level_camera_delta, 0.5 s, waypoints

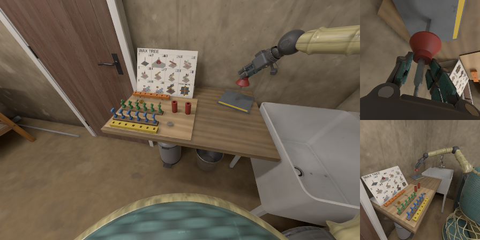R 380 285 693, -28 77 58, -90 0 -43, 41. Base. Camera 477, 0 69 72, 100 0 0

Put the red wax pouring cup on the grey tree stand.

R500602500500500500490 B500500500
